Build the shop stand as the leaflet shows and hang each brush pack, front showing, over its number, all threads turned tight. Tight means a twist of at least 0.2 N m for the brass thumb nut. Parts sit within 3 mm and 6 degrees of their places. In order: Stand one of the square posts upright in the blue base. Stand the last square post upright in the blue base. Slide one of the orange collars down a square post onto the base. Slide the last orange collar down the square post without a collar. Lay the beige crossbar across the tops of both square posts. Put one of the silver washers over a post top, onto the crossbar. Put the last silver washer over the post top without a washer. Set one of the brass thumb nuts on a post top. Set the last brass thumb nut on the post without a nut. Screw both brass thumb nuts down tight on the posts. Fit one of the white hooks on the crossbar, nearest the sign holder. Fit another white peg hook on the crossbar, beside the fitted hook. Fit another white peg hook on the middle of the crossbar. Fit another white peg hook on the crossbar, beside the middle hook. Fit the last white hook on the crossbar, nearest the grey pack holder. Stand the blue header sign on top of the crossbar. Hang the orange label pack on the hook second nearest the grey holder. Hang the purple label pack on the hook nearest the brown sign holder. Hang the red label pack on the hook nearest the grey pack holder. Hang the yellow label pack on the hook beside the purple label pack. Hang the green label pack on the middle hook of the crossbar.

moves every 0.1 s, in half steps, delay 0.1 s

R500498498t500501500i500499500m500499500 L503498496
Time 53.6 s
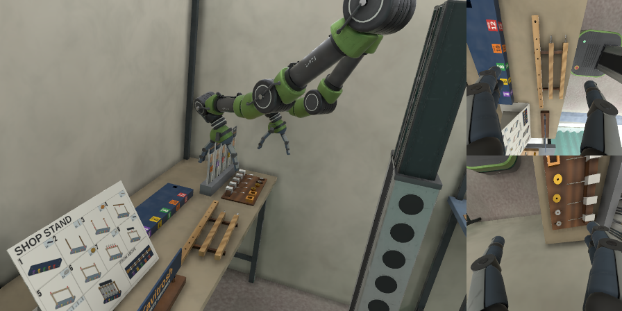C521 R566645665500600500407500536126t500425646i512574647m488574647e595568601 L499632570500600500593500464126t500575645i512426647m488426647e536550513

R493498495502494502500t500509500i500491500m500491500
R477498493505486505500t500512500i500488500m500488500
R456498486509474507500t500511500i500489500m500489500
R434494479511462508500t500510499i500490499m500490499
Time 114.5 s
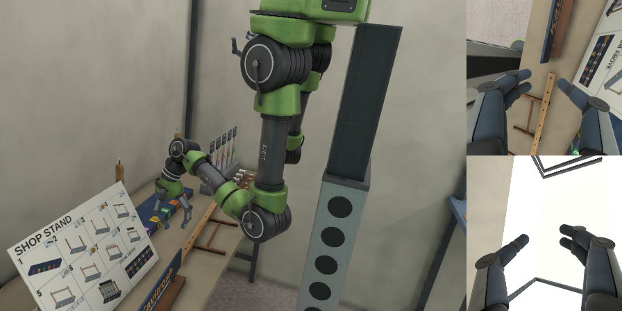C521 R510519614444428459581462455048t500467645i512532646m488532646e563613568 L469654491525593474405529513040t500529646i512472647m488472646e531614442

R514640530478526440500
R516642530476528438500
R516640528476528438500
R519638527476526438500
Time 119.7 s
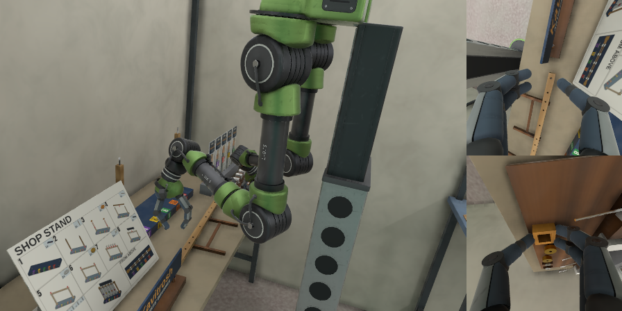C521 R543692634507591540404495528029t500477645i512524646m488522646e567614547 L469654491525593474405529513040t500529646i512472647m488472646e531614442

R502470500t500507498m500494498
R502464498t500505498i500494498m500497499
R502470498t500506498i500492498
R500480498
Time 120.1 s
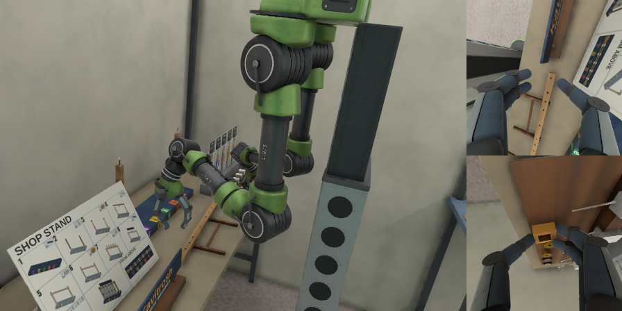C521 R543687634507591540404495528027t500478644i512524646m488520645e568614546 L469654491525593474405529513040t500529646i512472647m488472646e531614442

R500490500t500506499m500498500
hold
hold
hold
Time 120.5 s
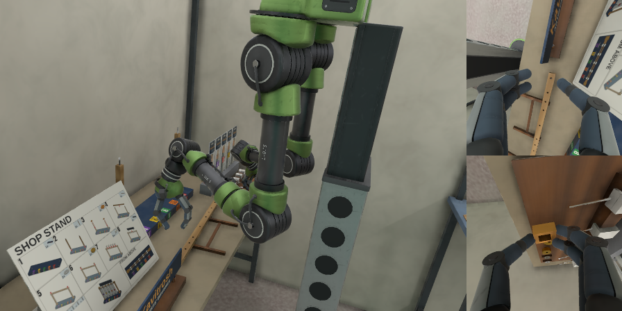C521 R543686634507591540404495527027t500478645i512524646m488520646e568614546 L469654491525593474405529513040t500529646i512472647m488472646e531614442

R490482497500490502500
R477466493499480504500
R458446486499466506500
R442436480499456508500
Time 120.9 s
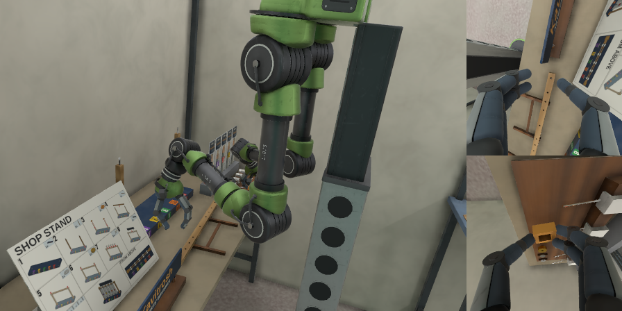C521 R541682633503592540402494521027t500478645i512524646m488520646e569614545 L469654491525593474405529513040t500529646i512472647m488472646e531614442

R425432470498446512500
R414434462496438514500
R408440453496434514500t500507498i500491498
R402446448496432514500t500508497i500490497m500497499
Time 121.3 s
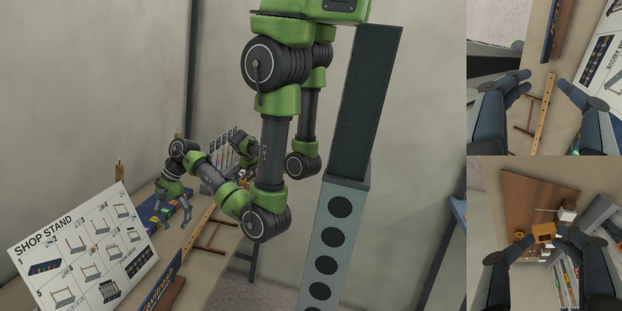C521 R527671628485592537401488489027t500478645i512524646m488520646e573613541 L469654491525593474405529513040t500529646i512472647m488472646e531614442

R401452444496432514500t500509497i500489497m500496499
R401454440496432514500
R402454436498432514500m500495499
R402452432500432516500
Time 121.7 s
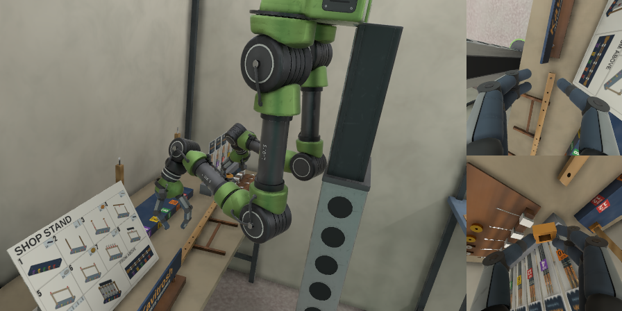C521 R510663618466591524414481452027t500478644i512524646m488520646e578613539 L469654491525593474405529513040t500529646i512472647m488472646e531614442

R403450428500432516500
R405446426500432516500
R405444424502432516500
R406444422502432516500
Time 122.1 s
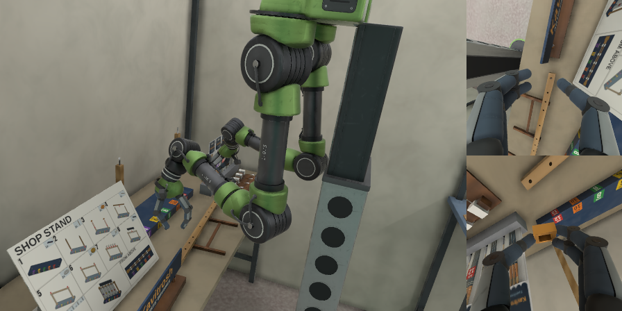C521 R492654606452587508442475422027t500478644i512524646m488519646e581612540 L469654491525593474405529513040t500529646i512472647m488472646e531614442

R406444418502434516500
R407442416504434517500
R407444414503434519500
R407444414505432519500
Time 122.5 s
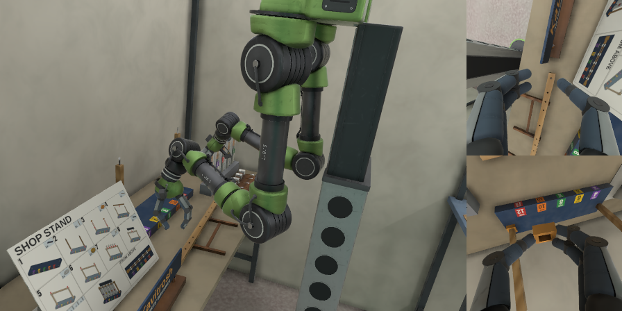C521 R476645591445583489479473406027t500478644i512524646m488519646e579613544 L469654491525593474405529513040t500529646i512472647m488472646e531614442

R407444412505432521500
R407444412505434521500
R407444410505434521500
R408442408507434521500
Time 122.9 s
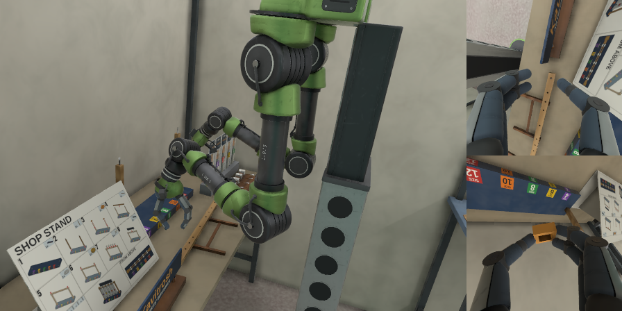C521 R460635576444577469520476405027t500478644i512524646m488519646e573614548 L469654491525593474405529513040t500529646i512472647m488472646e531614442

R408442407507434521500
R408440405509436523500
R408438403509436523500
R411438401509436523500
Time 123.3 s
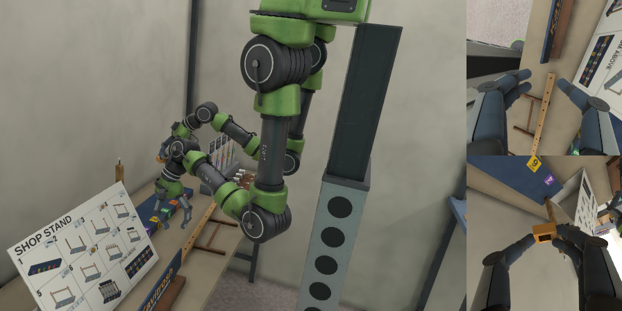C521 R444625559451573452557486419027t500478644i512524646m488519646e561614552 L469654491525593474405529513040t500529646i512472647m488472646e531614442

R411438401509436523500
R413440401509438523500
R418442406509442523500
R427448415509448521500
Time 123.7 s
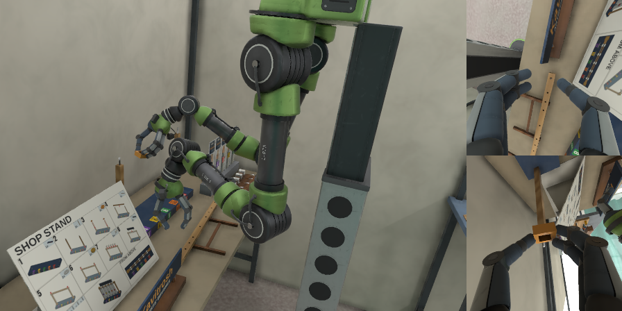C521 R429615542462570440584499446027t500478644i512524646m488519646e545612554 L469654491525593474405529513040t500529646i512472647m488472646e531614442

R441460431508458517500
R457476446506468513500
R472498466503480508500
R487518480501488506500t500505499i500491497m500498499
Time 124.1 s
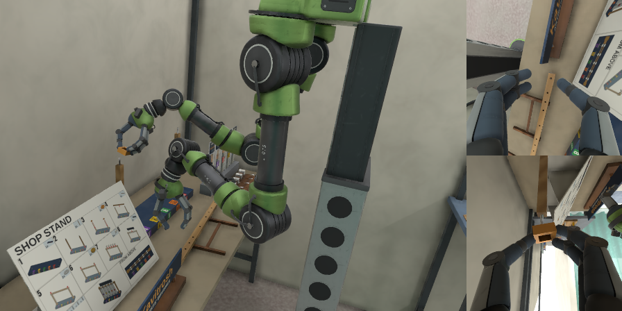C521 R419609530471570435594510468027t500478644i512524646m488519646e531608554 L469654491525593474405529513040t500529646i512472647m488472646e531614442

R495520491
hold
Ri500491498m500499500
hold
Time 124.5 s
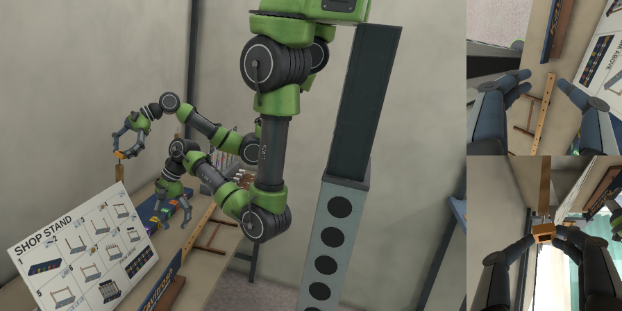C521 R417612528472569434595512472027t500477645i512524646m488519646e530608554 L469654491525593474405529513040t500529646i512472647m488472646e531614442

hold
R504508501
R506518501498502502500
R506526501
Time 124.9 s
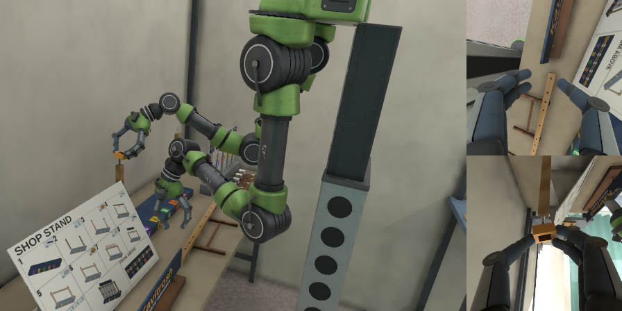C521 R417613528472569434595512472027t500477645i512524646m488519646e530608554 L469654491525593474405529513040t500529646i512472647m488472646e531614442

R506526499
R506522499
R504520499
hold
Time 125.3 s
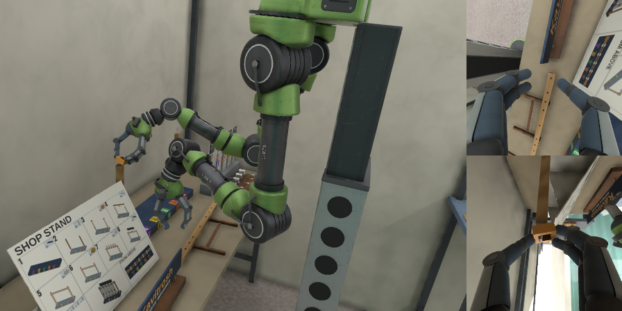C521 R418617528471568433595512471027t500477645i512524646m488519646e533609554 L469654491525593474405529513040t500529646i512472647m488472646e531614442

R498506498
R494502497
R489502494
R489500494503500494500
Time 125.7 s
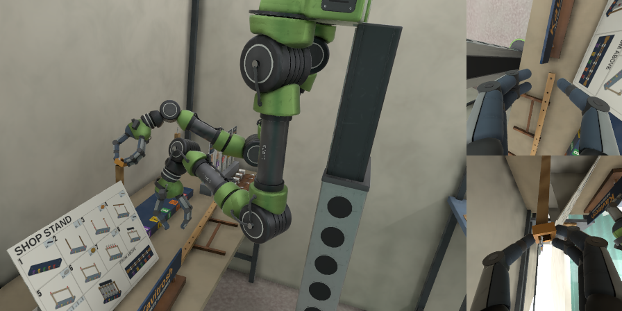C521 R417619528471568433595512471027t500477645i512524646m488519646e533609554 L469654491525593474405529513040t500529646i512472647m488472646e531614442

R489500492506500489500
R491498493511500479500
R491500493514500470500
R493502495519500462500
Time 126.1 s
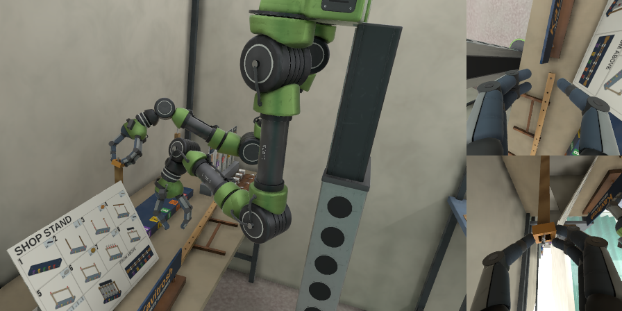C521 R415619527476573436596506471027t500477645i512524646m488519646e528607553 L469654491525593474405529513040t500529646i512472647m488472646e531614442

R492504497519502462500
R498506498514502472500
R502510500508500483500t500506498
R508514503
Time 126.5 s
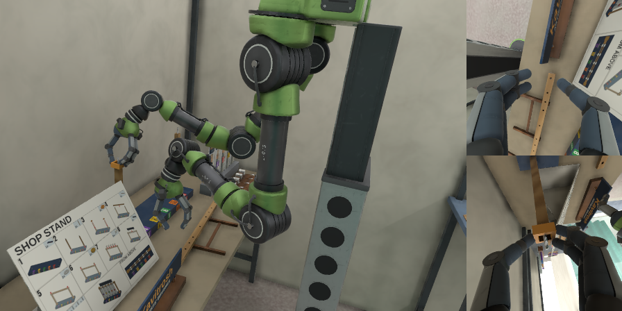C521 R414621526491582443595489470027t500477645i512524646m488519646e518602552 L468654490525593474405529513040t500529646i512472647m488472646e531614442

R508512503
R508510503
R504504501
hold
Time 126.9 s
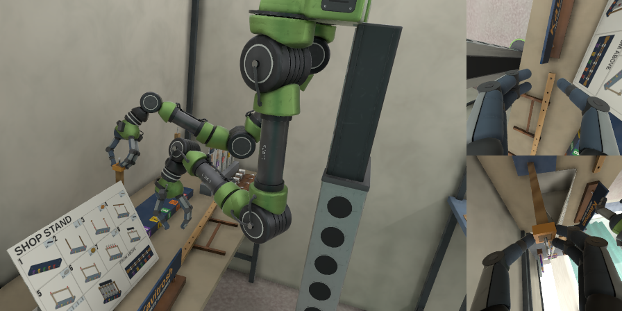C521 R415623527493583444595488471027t500478645i512524647m488519646e518602552 L469654491525593474405529513040t500529646i512472647m488472646e531614442

hold
hold
R502518500
R502540500
R502570500
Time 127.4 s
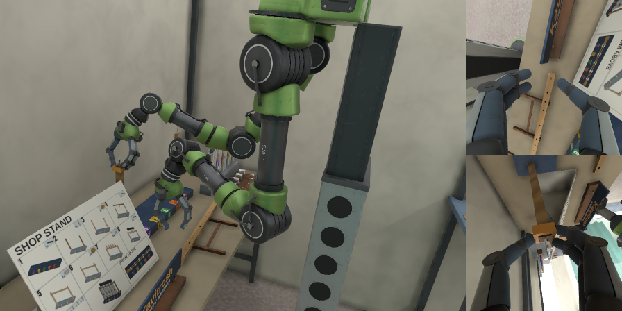C521 R415624527493583444595488471027t500478645i512524647m488519646e518602552 L469654490525593474405529513040t500529646i512472647m488472646e531614442

R502590500
R504608503
R504616503500502500500
R502620502
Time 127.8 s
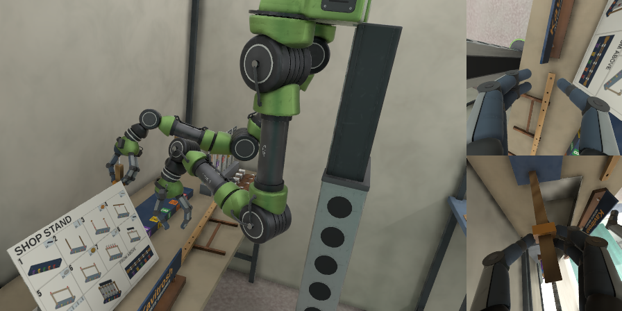C521 R415640527494583444595488471027t500478645i512524647m488519646e521604552 L469654491525593474405529513040t500529646i512472647m488472646e531614442

R502620500t500508498i500489497m500498500
R502620500i500488496m500497499
R504620501t500509497
R504614501i500487496m500496499
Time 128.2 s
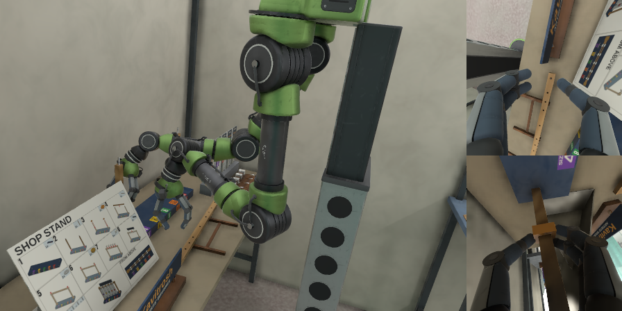C521 R415661527494583444595487470027t500478645i512524646m488519646e522604552 L469654491525593474405529513040t500529646i512472647m488472646e531614442

R504606503
R502584502
R502566502
R502550500
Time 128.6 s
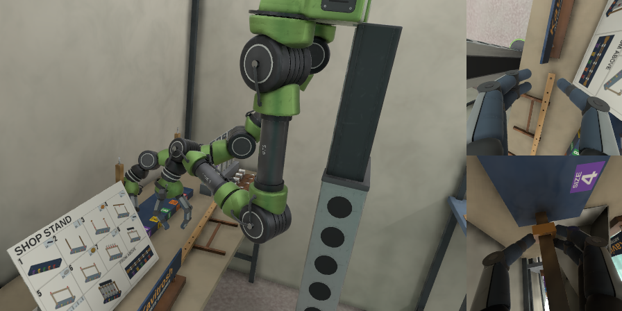C521 R415679527493583444595487470026t500478645i512524646m488519646e518602552 L469654490525593474405529513040t500529646i512472647m488472646e531614442

R502540502t500508498i500489496m500497499
R502526502t500506499i500490497m500498500
R502510502500500500500
R502502502t500507498
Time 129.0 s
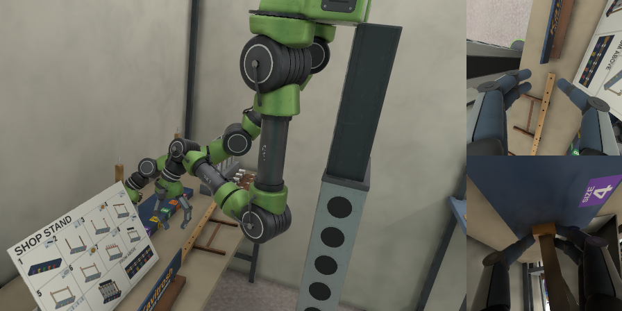C521 R415685527493583444595488470027t500478645i512524646m488519646e514600552 L469654490525593474405529513040t500529646i512472647m488472646e531614442

Rt500508498i500489497
Rt500509497i500488496m500496499
Rt500510497
Rt500505499i500494499m500498500 L505502509502500500500
Rt500499500i500499500m500499500 L509508523506500503500
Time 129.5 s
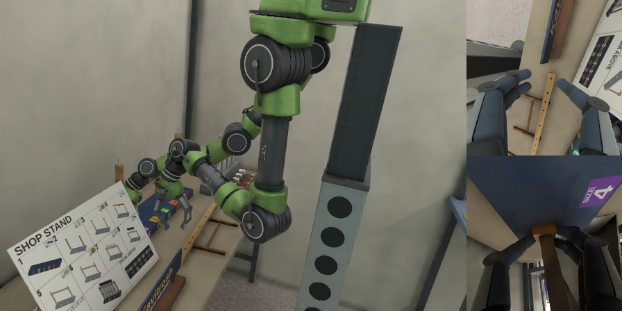C521 R415685527493582444595487470027t500478645i512524646m488520646e513599552 L469654490525593474405529513040t500529646i512472647m488472646e531614442

Rt500498500i500501500m500501500 L514518546509502505500
Rt500497500i500502500m500503500 L519526567513502506500
R503492506t500496500i500504500m500505500 L526534586519502509500
R505476519t500492500i500508499m500512500 L532540603523502509500
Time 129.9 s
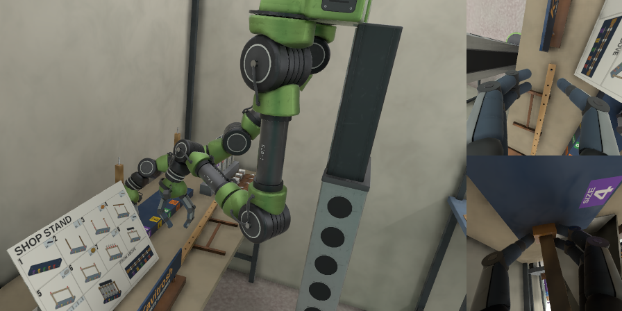C521 R415685528493583444595487470031t500476645i512526647m488521646e513599552 L471657499522595479404525515040t500529646i512472647m488472646e530614442

R507462535t500492500i500508500m500513500 L537544614527502510500
R511454552i500504500m500508500 L538546618529502510500
R509454568500502498500t500510500i500489500m500490500 L540546621529502510500
R507460582501504494500i500488500m500488500 L540546621529504510500
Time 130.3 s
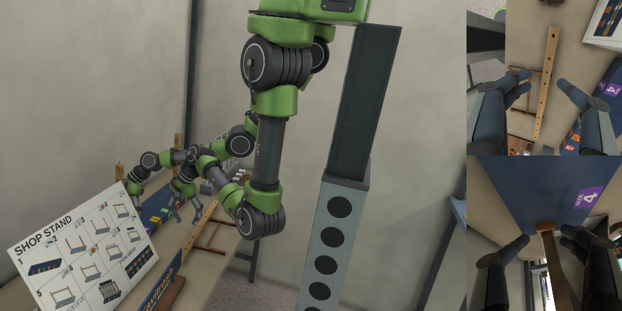C521 R416679534493583444595488470048t500468645i512533647m488532646e517602554 L476665518516598493403517519040t500529646i512472647m488472646e528614443

R503464595504508488500t500511500i500488500m500488500 L538546618529504510500
R501468607506512485500t500502500i500498500m500498500 L537542612529504510500
R500468615506514483500t500505499i500495499m500496499 L533540597525502508500
R502466619507516481500t500501500i500499500m500499500 L527536580521502507500
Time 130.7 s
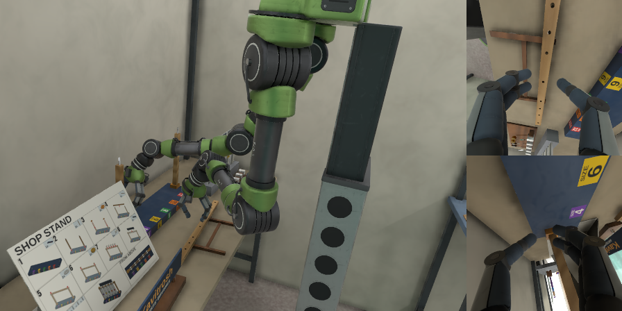C521 R416674551496584446592482465025t500479645i512522647m488521647e518602559 L482673539510599509403508523040t500529646i512472647m488472646e525614448

R504466620507516481500t500505499i500496499m500496499 L519538555516502504500
R506464620508514483500t500500501i500498500m500498500 L512540532
R510464618508514483500t500502500 L506534515506500501500
R514464617508514483500t500499501 L503520505
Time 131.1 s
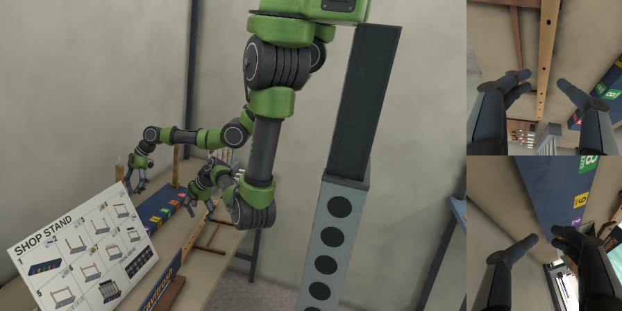C521 R417668572500586450586474456019t500482645i512519646m488518646e513598566 L485680548508598517403504525040t500529646i512472647m488472646e524614452

R520464618506516483500
R524466616506518483500
R526464617506520485500t500499500
R531464615506522485500
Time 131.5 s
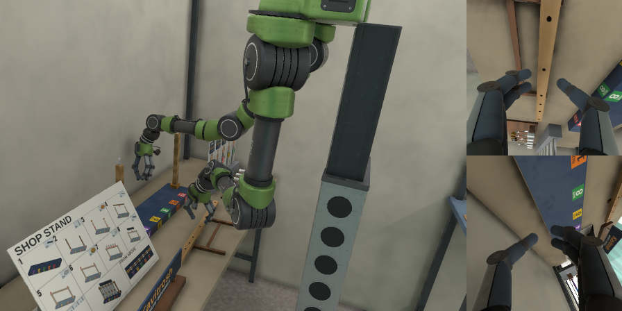C521 R420662592504588452578468447019t500482646i512518646m488518646e510594574 L485682549508598518403503525040t500529646i512472647m488472646e523614453

R531462615508524487500
R531462615510530489500
R527462615511536491500
R525464614513544494500
